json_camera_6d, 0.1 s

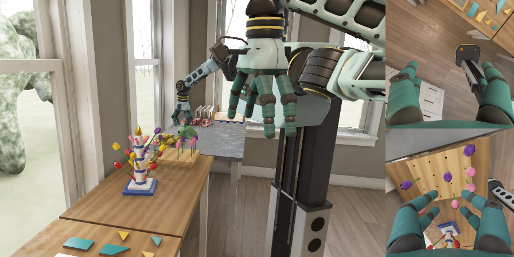R -64 -28 1532, -5 97 24, 91 15 -39, 40, tips 19 -28 131, 19 28 131, -19 29 132, -19 -28 131. L 113 -16 456, -1 97 26, -30 -25 92, 112, tips 19 66 131, 19 -66 131, -19 -66 131, -19 66 131. Base. Camera 604, 1 -97 -26
{"right": {"position": [-0.064, -0.028, 1.532], "rotation": [0.415, -0.196, 0.889, 0.908, 0.148, -0.391], "gripper": 0.040, "thumb": [0.019, -0.028, 0.131], "index": [0.019, 0.028, 0.131], "middle": [-0.019, 0.029, 0.132], "ring": [-0.019, -0.028, 0.131]}, "left": {"position": [0.113, -0.016, 0.456], "rotation": [-0.955, 0.066, -0.289, -0.296, -0.252, 0.921], "gripper": 0.112, "thumb": [0.019, 0.066, 0.131], "index": [0.019, -0.066, 0.131], "middle": [-0.019, -0.066, 0.131], "ring": [-0.019, 0.066, 0.131]}, "base": [0.000, 0.000, 0.000]}

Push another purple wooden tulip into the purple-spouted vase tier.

{"right": {"position": [-0.053, 0.009, 1.583], "rotation": [0.460, -0.329, 0.825, 0.887, 0.131, -0.443], "gripper": 0.041, "thumb": [0.018, -0.028, 0.131], "index": [0.019, 0.029, 0.131], "middle": [-0.019, 0.028, 0.132], "ring": [-0.019, -0.028, 0.131]}, "left": {"position": [0.113, -0.016, 0.456], "rotation": [-0.955, 0.066, -0.289, -0.296, -0.252, 0.921], "gripper": 0.112, "thumb": [0.019, 0.066, 0.131], "index": [0.019, -0.066, 0.131], "middle": [-0.019, -0.066, 0.131], "ring": [-0.019, 0.066, 0.131]}, "base": [0.000, 0.000, 0.000]}
